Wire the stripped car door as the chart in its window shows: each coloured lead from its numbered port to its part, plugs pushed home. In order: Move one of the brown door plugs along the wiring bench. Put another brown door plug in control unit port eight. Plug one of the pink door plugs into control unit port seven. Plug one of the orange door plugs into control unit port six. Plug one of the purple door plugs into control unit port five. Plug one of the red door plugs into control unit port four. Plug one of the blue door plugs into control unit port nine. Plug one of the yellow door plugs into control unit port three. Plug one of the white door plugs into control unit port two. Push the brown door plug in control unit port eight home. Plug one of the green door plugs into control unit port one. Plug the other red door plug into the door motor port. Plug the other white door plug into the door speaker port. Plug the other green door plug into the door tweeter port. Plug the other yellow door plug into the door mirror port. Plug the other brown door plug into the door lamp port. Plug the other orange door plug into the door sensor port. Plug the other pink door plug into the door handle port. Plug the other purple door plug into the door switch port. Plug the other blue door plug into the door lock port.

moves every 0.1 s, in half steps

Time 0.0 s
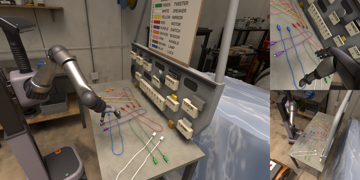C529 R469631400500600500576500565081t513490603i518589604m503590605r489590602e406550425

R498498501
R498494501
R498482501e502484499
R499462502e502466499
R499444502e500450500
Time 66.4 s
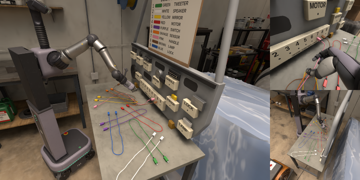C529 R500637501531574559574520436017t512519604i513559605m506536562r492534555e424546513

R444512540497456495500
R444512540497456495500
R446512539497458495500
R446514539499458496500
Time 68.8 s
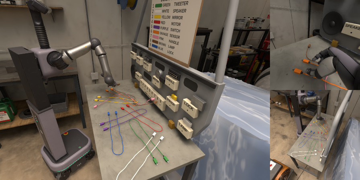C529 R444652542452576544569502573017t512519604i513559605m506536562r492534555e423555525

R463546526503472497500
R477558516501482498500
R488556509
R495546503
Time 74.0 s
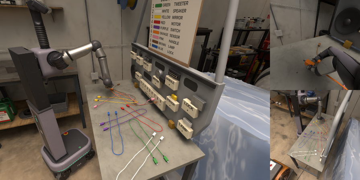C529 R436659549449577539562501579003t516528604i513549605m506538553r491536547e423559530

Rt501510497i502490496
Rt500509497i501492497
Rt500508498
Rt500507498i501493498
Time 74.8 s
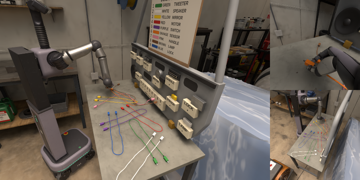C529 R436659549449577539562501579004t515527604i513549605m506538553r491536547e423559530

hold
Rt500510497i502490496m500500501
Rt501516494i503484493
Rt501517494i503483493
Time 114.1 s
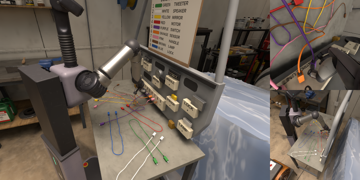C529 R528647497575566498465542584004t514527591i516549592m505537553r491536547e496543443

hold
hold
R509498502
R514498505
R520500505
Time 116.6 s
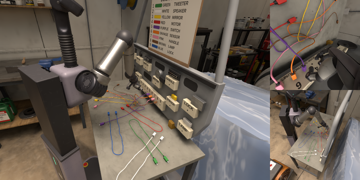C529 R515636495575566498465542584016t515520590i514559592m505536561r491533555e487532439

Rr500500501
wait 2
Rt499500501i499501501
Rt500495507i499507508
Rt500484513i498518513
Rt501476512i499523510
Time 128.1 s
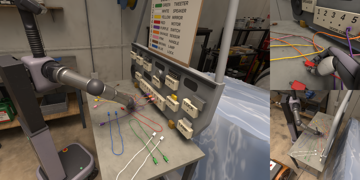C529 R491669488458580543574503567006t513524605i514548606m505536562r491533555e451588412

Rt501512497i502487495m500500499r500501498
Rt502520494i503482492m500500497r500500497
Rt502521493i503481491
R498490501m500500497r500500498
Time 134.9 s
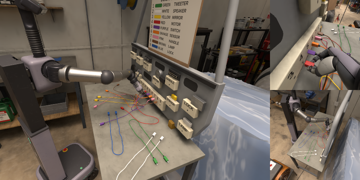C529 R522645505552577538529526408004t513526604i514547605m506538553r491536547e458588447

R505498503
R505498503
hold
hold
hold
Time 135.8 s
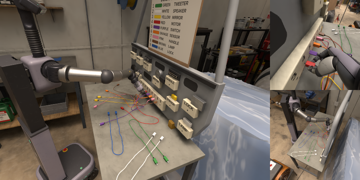C529 R524645506552577537528526408003t511528604i513548606m506538553r491536547e458589449

R517502518
R520502520t506518494
R517502518
Rt507516495i504479491
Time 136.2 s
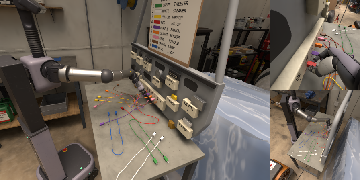C529 R525645507552577537528525407002t510529603i513549606m506538553r491536547e457589452

Rt505516494i504480491
Rt505515495i504480492
Rt505514495i504481492
Rt505515495i504479491
R504502509t503507498i502489496
R501498502t501500500i500499500
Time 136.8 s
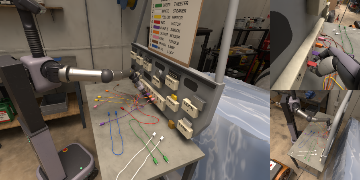C529 R525644507552577537528526408002t509529603i513551606m506538553r491536547e457589452

R496494499t501498500i500501500
R490488494t501497500i500502499
R478474487t500496500i499502499
R463458479t501492501i500509499m500500502r500499502
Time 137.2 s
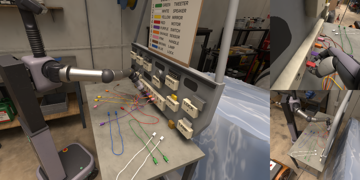C529 R524642507552577538529526408008t509525603i513554606m506538553r491536547e458588450

R447448473t502493501i500509499m500499504r500499504
R438448469t503495501i500506500r500499504e502484437
R439456473i500501500m500499506r500499505
R451468478m500500505r500499504
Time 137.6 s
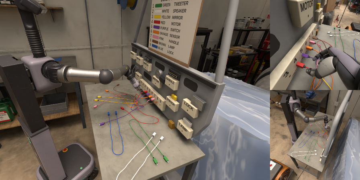C529 R515634502552577538529526408017t512519604i513561605m506536559r491534553e458585440

R465478486m500500504r500499504
Ri500499500
Rm500500501
hold
hold
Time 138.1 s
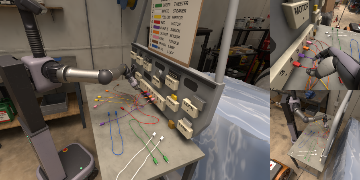C529 R512633500552577538529526408017t512519604i513560605m506536562r491533556e458584436

Rt501499500i500501500
Rt500493501i499508501
Rt500483501i499519501
Rt500475500i500524499
Rt500477498i501520497
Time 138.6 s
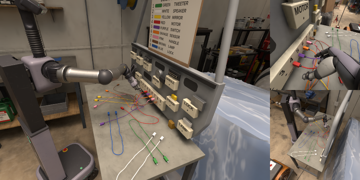C529 R512633500552577538529526408048t512499605i512582606m506536562r491533556e458584436

hold
hold
hold
hold
B499498500
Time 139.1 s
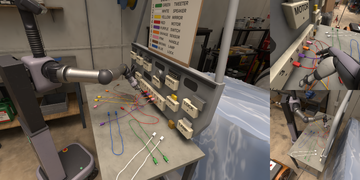C529 R512633500552577538529526408061t512489603i513589604m506536562r491533556e458584436

B495491500
R498498499 B490482500
B485472500
B480464500
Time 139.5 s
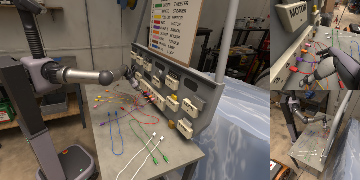C529 R514633494552577537529525408061t512489603i513589604m506536562r491533556e461584429

B476456500
B472449500
B469444500
B467440500
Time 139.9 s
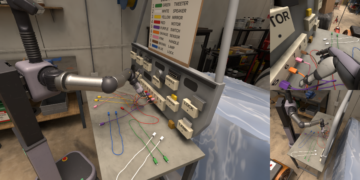C529 R523633472552577537529526408061t512489603i513589604m506536562r491533556e470584408

B467438499
B466438499
B467440500
B468443500
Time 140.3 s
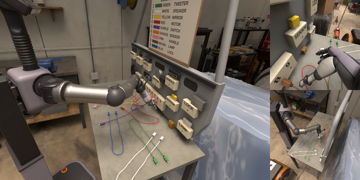C529 R535633445552577538529526408061t512489603i513589604m506536562r491533556e481584381

B471447500
B474452500
B478459500
B482468500
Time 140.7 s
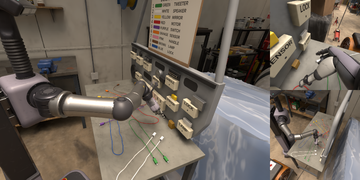C529 R544633423552577538529526408061t512489603i513589604m506536562r491533556e490584360

B487477500
B493486500
hold
hold
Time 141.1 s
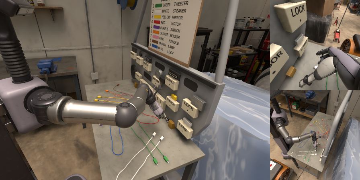C529 R547633416552577538529526408061t512489603i513589604m506536562r491533556e493584353

hold
hold
hold
hold
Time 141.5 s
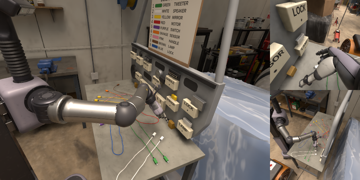C529 R547633417552577538529526408061t512489603i513589604m506536562r491533556e493584353

hold
hold
R494498502498494501500t501508501i500494502
R493500504499488502500t501513497i500488497
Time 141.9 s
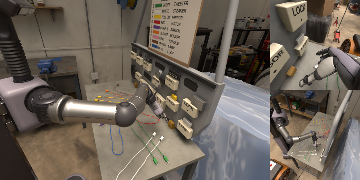C529 R546633417552577538529526408059t512491604i513588604m506536562r491533556e493584353

R487500506497478505500t500515490i500488495
R482502509496468507500t500513487i500488487
R480502511494462508500t500510490i500490489
R478502512492458508500t501511495i501490493
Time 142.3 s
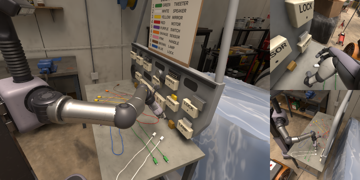C529 R544633418542580543542525413031t513509592i513569594m506536562r491533556e493583350

R479502514492458508500t501510498i501490498
R479502514492458508500t500503499i501497499
R479504514492458508500t500509498i501491497m500500499r500501498
R478504512492458508500t500500499i500497500m500500501r500501500
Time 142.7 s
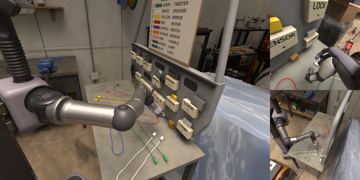C529 R540634421527584548561523424018t514518590i514561591m506536562r491534555e492583347

R478504512491458506500t500499500
R477502514489458507500t501499501r500500501
R477502516489458505500t500507499i501492497m500500498r500500499
R479502516489460505500t500501500i500501500m499500500r500499500
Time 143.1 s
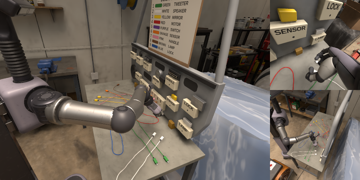C529 R536635423512587548577522440014t514520590i514557591m506536562r491534555e492582345

R479504514489460505500i500502500
R479504514489458505500m500500501
R477504514488458503500
R477502516490458503500e501504498
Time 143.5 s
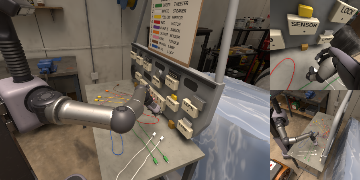C529 R533636425499590543589521459015t514520590i514559591m505536562r491533555e491582344

R477502516490460501500e499504498
R477502516488460501500e500504500
R477504516488458501500e501502504
R478504518488458501500
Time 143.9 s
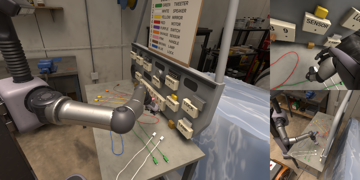C529 R529637428488593535596520479015t514520590i514559591m505536562r491533555e492582344

R477504516489458499500
R475502517489460499500
R475502517489460497500
R475502517489460497500
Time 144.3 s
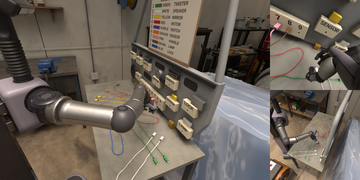C529 R525638430482595525598519501015t514520590i514559591m505536562r491533555e492582345

R475504517489458497500
R475504517489458497500
R475504517489458497500
R475504517488460495500
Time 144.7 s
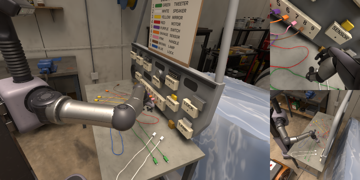C529 R521639433479597514596518524015t514520590i514559591m505536562r491533555e492582347

R475504517490460494500
R475504517490460492500
R474504517490458492500
R473504515490458492500e503506510
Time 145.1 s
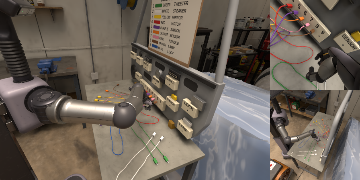C529 R518640435480598503588516545015t514520590i514559591m505536562r491533555e492581349

R473504515492460492500
R473504515492460492500
R475504515494460491500
R474504517494460491500
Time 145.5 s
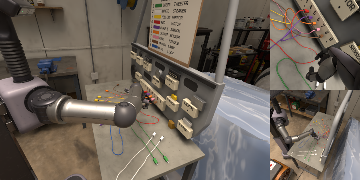C529 R514641437485599494576515563015t514520590i514559591m505536562r491533555e493582350

R473504515494460491500
R473504515493460489500
R473504515495458489500
R471504516494456487500
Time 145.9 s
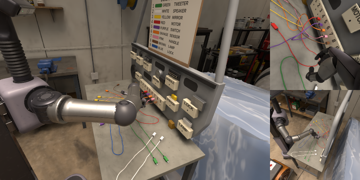C529 R510642440493599488560514579015t514520590i514559591m505536562r491533555e493581352

R469504516494454487500
R469504516494454487500
R469504516496454486500e502506506
R471504516499456488500
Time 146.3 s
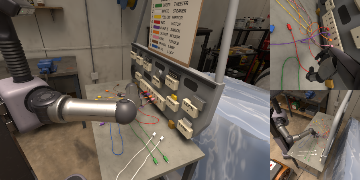C529 R506643442504599485538513592015t514520590i514559591m505536562r491533555e493581354

R471504514499458488500
R473506513499460488500
R473506513501460487500
R473506513501458487500
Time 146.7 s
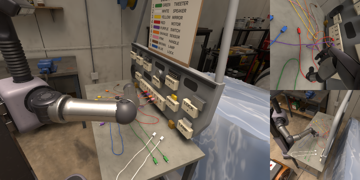C529 R502644445515598486516511598015t514520590i514559591m505536562r491533555e493582355

R472504512501458487500
R472504512503458487500
R473504513503458489500
R473506513503458489500
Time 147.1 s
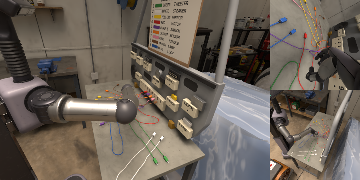C529 R498645447525597493492510599015t514520590i514559591m505536562r491533555e493582355

R472506512503460489500
R472504512505460488500e502508499
R472504512506460490500e499510498
R474504511508458490500
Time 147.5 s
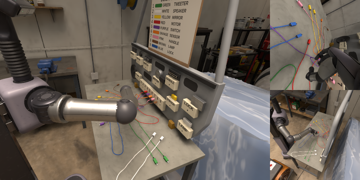C529 R494646449532595502469509595015t514520590i514559591m505536562r491533555e493583356

R474504511508458490500
R474506511508458490500
R474506511508460490500
R474506513508460492500
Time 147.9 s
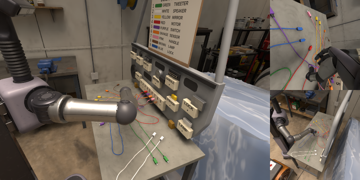C529 R490647452535592514448507585015t514520590i514559591m505536562r491533555e493584356

R474506513510460491500
R474506511511460493500
R474506511511458493500
R476504511511458493500
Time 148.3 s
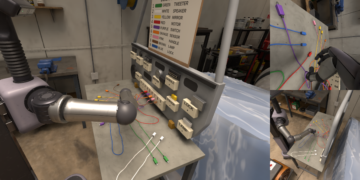C529 R486648454535590527430506571015t514520590i514559591m505536562r491533555e493585357

R476504512511458493500
R476506512511460493500
R476506511511460495500
R476506511511460495500
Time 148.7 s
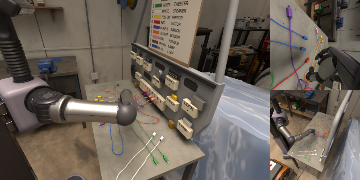C529 R482649456530586540415505553015t514520590i514559591m505536562r491533555e493587358

R476506511514460496500
R476504512514458496500e496532509
R476506512514458498500
R478506512512458499500
